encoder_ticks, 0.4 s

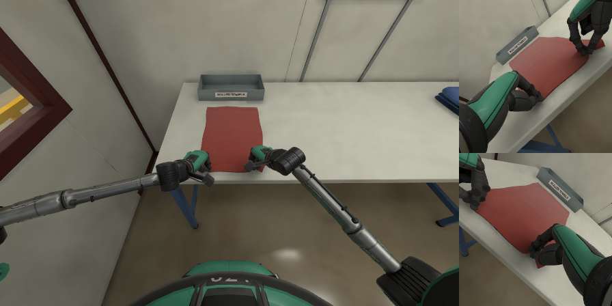R joints 14 28 -31 111 17 -62 27, 478 -95 817, 6 12 -99, 96 25 9, 0, tips 14 43 124, 23 52 126, 5 57 124, -10 43 56, -22 42 51. L joints 50 52 -82 114 6 -46 75, 467 86 816, 19 -16 -97, -94 26 -23, 0, tips 15 -52 121, 23 -44 124, 6 -53 125, -9 -40 61, -21 -40 55. Torso joints 290. Base. Head 0 46. Camera 113 0 1340, 64 0 -77, 0 -100 0
2209,2367,1692,3306,2242,1348,2352,0,14,43,124,23,52,126,5,57,124,-10,43,56,-22,42,51,2612,2640,1120,3348,2119,1527,2900,0,15,-52,121,23,-44,124,6,-53,125,-9,-40,61,-21,-40,55,290,0,0,2048,2047,2569

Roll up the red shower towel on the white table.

2209,2366,1692,3304,2242,1348,2352,0,22,85,97,18,29,114,5,38,114,-10,43,56,-22,42,51,2618,2639,1119,3347,2139,1521,2896,0,19,-70,110,20,-37,121,5,-43,119,-11,-40,59,-21,-40,54,290,0,0,2048,2048,2569
